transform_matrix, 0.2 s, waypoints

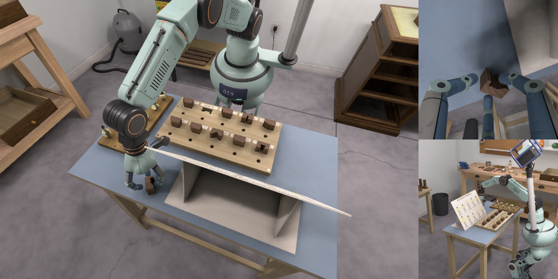R 642 -101 19, 13 3 -99, 80 58 12, 42, tips 0 -29 147, 25 14 146, -25 14 147. Base. Camera 845 191 612, -57 -23 -79, -36 93 -1
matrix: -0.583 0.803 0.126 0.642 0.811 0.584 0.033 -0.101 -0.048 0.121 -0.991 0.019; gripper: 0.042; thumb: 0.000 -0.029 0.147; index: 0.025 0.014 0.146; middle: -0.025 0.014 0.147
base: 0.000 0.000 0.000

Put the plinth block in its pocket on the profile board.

matrix: -0.583 0.803 0.127 0.642 0.811 0.584 0.032 -0.101 -0.048 0.122 -0.991 0.015; gripper: 0.019; thumb: 0.000 -0.017 0.147; index: 0.016 0.009 0.146; middle: -0.016 0.009 0.147
